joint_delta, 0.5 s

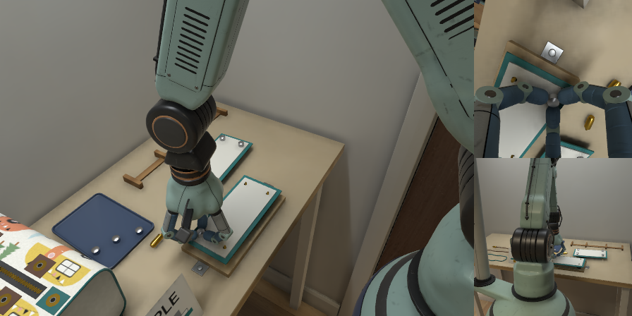R joints -19 25 128 -7 19 15, 335 122 33, -1 0 -100, 98 18 -1, 14, tips 0 -15 132, 13 7 132, -13 8 132. Torso joints 279. Base. Camera 12 346 540, 54 -54 -65, -72 -69 -3

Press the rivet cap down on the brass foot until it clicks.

R499479500507521494494t500503501i497498501m503498501
